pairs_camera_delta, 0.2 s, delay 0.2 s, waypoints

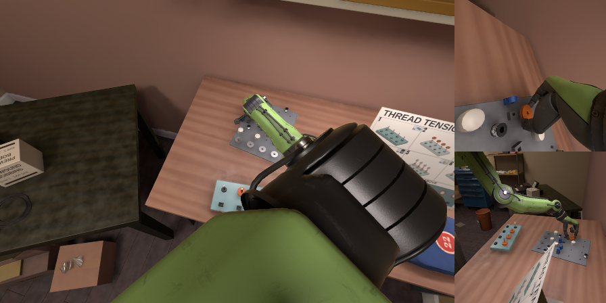R 117 -170 952, 33 35 88, -30 -84 45, 16, tips 15 25 124, 15 68 125, 7 44 66, -10 41 58. Base. Head -40 62. Camera 785, 0 -47 -88

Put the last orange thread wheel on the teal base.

position x=-16 y=+19 z=-57 rotation rx=+0.1 ry=-0.2 rz=-0.4 grip=-15 thumb thumb_x=+0 thumb_y=+6 thumb_z=-1 index index_x=+1 index_y=-6 index_z=-1 middle middle_x=+0 middle_y=+1 middle_z=-2 ring ring_x=+0 ring_y=+1 ring_z=-2 | base forward=+0 left=+0 turn_left=+0.0 | head pan=+0.9 tilt=+0.0
